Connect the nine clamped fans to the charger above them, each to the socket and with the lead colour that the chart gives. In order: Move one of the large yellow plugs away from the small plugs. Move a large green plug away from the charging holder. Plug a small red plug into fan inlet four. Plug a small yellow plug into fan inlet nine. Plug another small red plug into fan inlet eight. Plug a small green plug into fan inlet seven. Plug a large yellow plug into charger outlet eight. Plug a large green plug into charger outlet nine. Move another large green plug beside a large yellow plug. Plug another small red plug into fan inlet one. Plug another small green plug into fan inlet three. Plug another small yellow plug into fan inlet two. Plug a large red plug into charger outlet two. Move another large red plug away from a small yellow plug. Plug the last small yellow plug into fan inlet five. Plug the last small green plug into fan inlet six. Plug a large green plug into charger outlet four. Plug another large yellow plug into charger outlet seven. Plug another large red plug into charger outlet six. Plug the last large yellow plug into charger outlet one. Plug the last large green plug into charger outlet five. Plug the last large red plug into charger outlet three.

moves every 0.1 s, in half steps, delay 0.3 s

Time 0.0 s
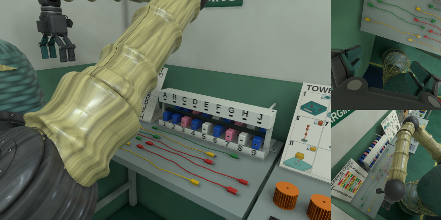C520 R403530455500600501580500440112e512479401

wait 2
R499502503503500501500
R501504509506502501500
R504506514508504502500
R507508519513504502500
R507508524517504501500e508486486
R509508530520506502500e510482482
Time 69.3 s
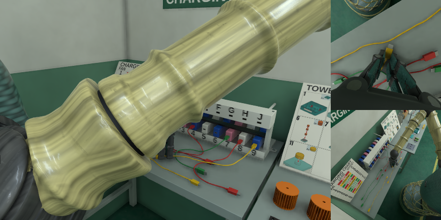C520 R501604424500600499482501598015e562481344

hold
R500504500
hold
R500504500500500500500
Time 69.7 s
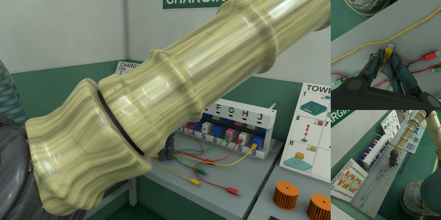C520 R501605424502600499483501599021e561481345

hold
hold
hold
R500504500499500498490
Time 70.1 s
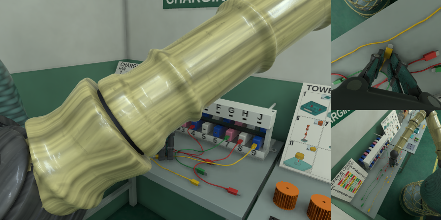C520 R501605424501600500483501599021e561481345

R500504500499500498490
R500504500501500497490
R500504500502500499492
hold
hold
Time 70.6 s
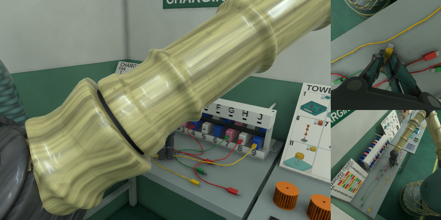C520 R501605424502600499483501599016e561481345

R500504500499500498500
hold
hold
hold
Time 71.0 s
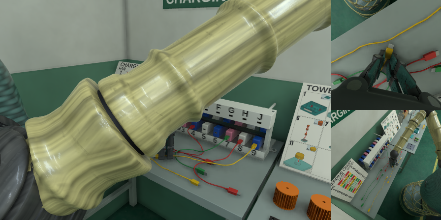C520 R501605424501600500483500599015e561481344

R506494498e505502491
R510480498499502498500
R518460497500512500500
R526444496500524500500
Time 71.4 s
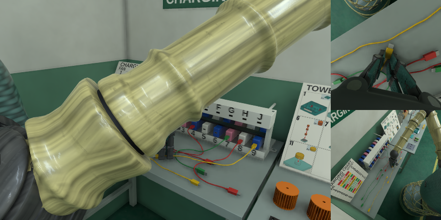C520 R501605424502600500483501599015e562481344

R535444495500542500500e502480450
R539454495500556500500e499480455
R545464495500564500500e498480458
R552468495499568498500e496480458
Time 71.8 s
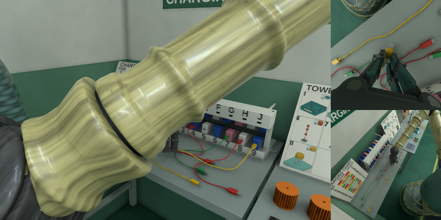C520 R506596424502600500496500600015e562478338

R555470493499568498500e495482461
R555472493500568500500e494482464
R556472495500568500500e492480464
R556472495499568498500e491482467
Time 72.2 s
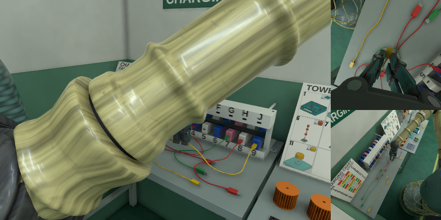C520 R516588422502600500544500590015e562475328

R555472493499568498500
R555472493500568500500
R553472494500566500500e488478475
R554472496499566498500e487480479
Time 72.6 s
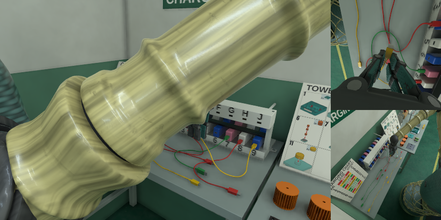C520 R529582421501600499583499556015e561471319

R556472495499568498500e484478481
R555472493500568500500e482476481
R555470493500568500500e481474484
R553474494499566498500e479476491
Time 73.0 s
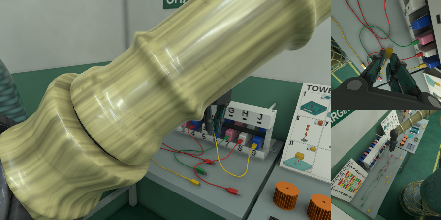C520 R541576419501600499600499509015e558467313

R551480499499560498500e480480499
R550488506499552498500e487486510
R542502518500534500500e494496524
R534514525500518500500e502504532
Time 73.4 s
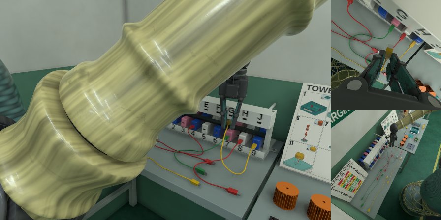C520 R553570418501600499591499459015e554462309

R520514524e504506526
R510508515e503504518
R503502507e501502508
Re501502502
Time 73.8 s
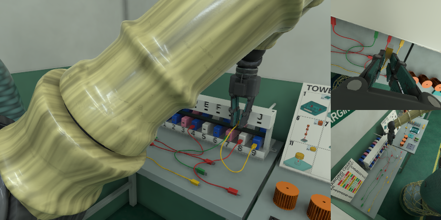C520 R562571421500600499580499440015e553461313

hold
hold
hold
hold
hold
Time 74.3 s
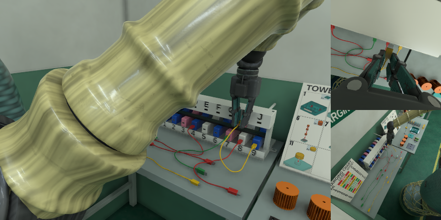C520 R563572423501600499580499440015e554462316

hold
R500496504
R500494506
R504496509
R506500509
R506500510
R506498510501500497500
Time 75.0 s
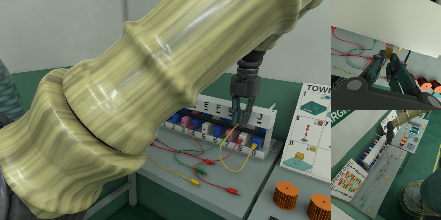C520 R563571424500600499580499440015e553461316

R509498512
R510498513
R512498515
R500502500500500500500
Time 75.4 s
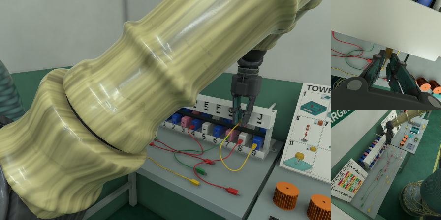C520 R564571425500600498580499440015e553462318

R496500495502500499500
hold
hold
hold
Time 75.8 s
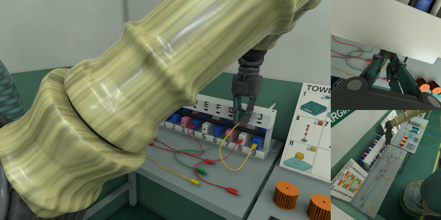C520 R564571426501600499580499440015e553461318

hold
R494498496500500500500
hold
R493498494
hold
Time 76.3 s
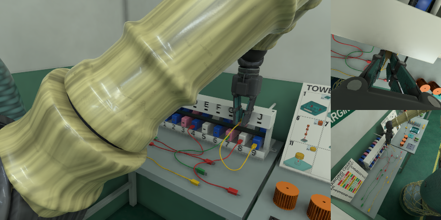C520 R564571426501600499580499440015e553462318

hold
hold
R501498504
R506498510
R507498512
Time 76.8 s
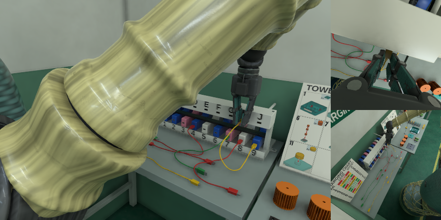C520 R564571426501600500580499440015e553461318

hold
hold
hold
R503498503
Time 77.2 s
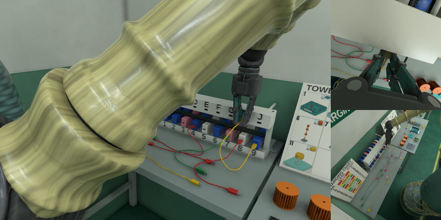C520 R565571426500600498580499440015e553462319

R500498500
R499498498
hold
R498498501
hold
R498498501499500498513
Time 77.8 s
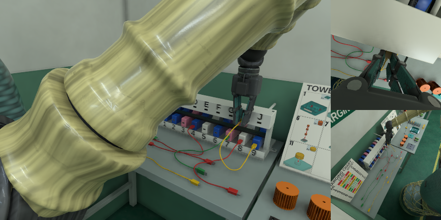C520 R565571426501600499580499440015e553461319

hold
hold
hold
R499498498
R496492495
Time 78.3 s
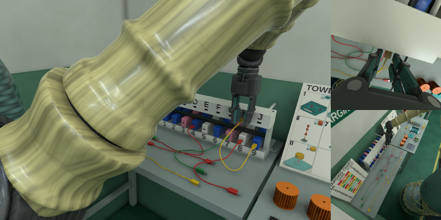C520 R564571426501600499580498440028e553461319

R490484491500502500500
R480474482500510500500e492488473
R471472475500520500500e484480470
R464480474500536500500
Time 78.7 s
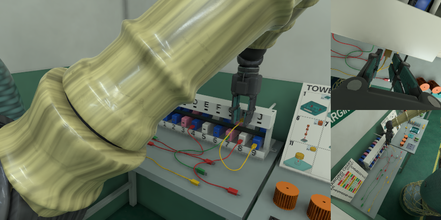C520 R564570425501600499580498440028e552460318

R458490476500552500500
R454500475500560500500
R451508474500564500500e450454505
R453514474500564500500e449458512
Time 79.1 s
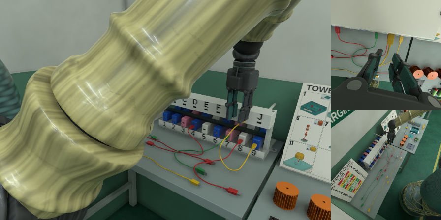C520 R558566420501600499566498425028e548456314

R454522477500564500500e444458520
R453530478500564500500e440462528
R452536476500564500503e441464534
R448546473501564502500
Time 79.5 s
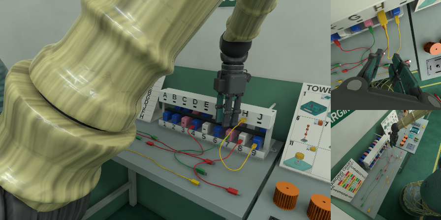C520 R548568415502600499524499403028e537445315

R446558472501564502500
R443572471500562500500
R443578471500560500500e440488582
R454574477500548500500e462502578
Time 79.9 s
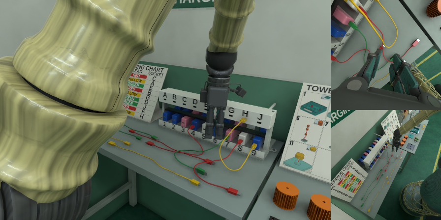C520 R537577409501600499476499403031e524437323

R469568482500534500500e476510570
R484550491500516500500e492514550
R492530497501506502500e501512530
R497512499e503506512
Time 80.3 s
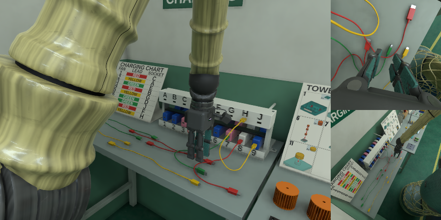C520 R526594404501600499440500420031e511435340

Re503504503
hold
hold
hold
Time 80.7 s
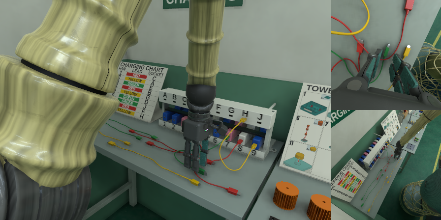C520 R525600403500600499436499423031e510437348

R507500495499500498497
R513500490499500498492
R522502485500502500500
R529506482
R526510485500502500500
